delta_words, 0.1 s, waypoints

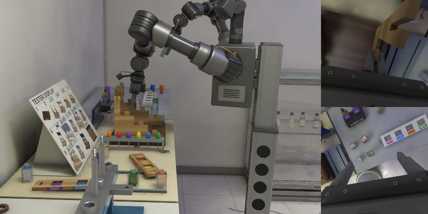R 30 197 2110, -41 91 10, 24 0 97, 110. L -124 404 1672, -16 99 4, 2 -4 100, 6. Base. Camera 529, 1 24 97, 100 -2 0

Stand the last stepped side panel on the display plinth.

R up 1 cw 1 L down 3 away 5 tipnear 2 tipleft 1 close 5 B500500500
